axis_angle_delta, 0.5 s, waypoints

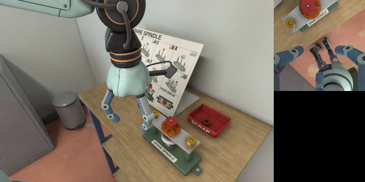R 341 -161 199, 0 1 -100, -90 -43 0, 70, tips 0 -43 146, 37 21 146, -37 22 147. Base. Camera 183 -404 486, 47 65 -59, 77 -63 -9

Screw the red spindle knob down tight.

position: -1.0 0.4 0.1; rotation: 0.32 0.94 0.05 0.5; gripper: 7.0; thumb: 0.0 0.0 0.0; index: 0.0 0.0 0.0; middle: 0.0 0.0 0.0
base: 0.0 0.0 0.0
